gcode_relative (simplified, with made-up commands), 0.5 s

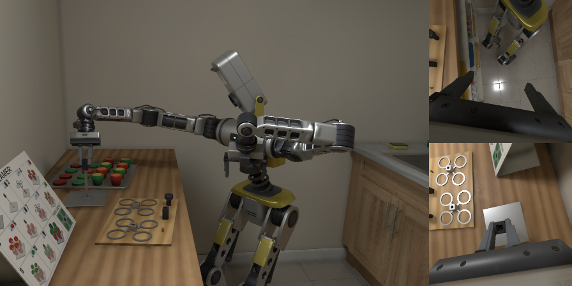R 597 -391 158, 27 38 -88, 80 -60 -1, 21. L 329 199 205, -35 -24 -91, -58 82 0, 110. Base. Camera 1274 923 607, -71 -66 -24, -68 73 4

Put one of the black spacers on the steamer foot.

T1 G91 G1 X-0.1 Y0.1 Z-53.3 A0.0 B0.0 C0.0 S0.2
